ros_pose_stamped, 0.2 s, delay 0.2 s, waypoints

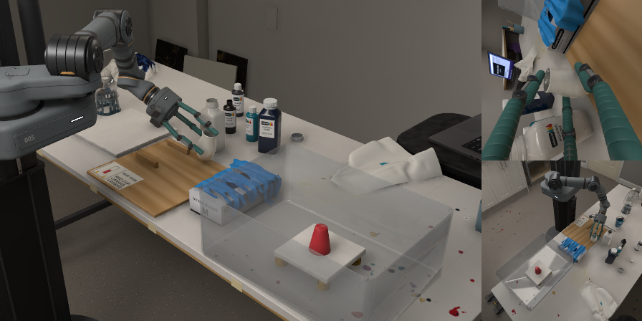R 186 532 85, 83 21 -52, -4 -91 -42, 67. Base. Camera 1265 -684 904, -54 69 -48, 79 62 0
pose: {position: {x: 0.1859, y: 0.5319, z: 0.0846}, orientation: {x: -0.865, y: 0.118, z: -0.453, w: 0.181}}
gripper: {position: 0.0666}
base: {forward: 0.0000, left: 0.0000, turn_left: 0.000}

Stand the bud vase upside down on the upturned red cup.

pose: {position: {x: 0.1880, y: 0.5260, z: 0.0866}, orientation: {x: -0.919, y: 0.170, z: -0.337, w: 0.115}}
gripper: {position: 0.0629}
base: {forward: -0.0004, left: -0.0002, turn_left: 0.000}
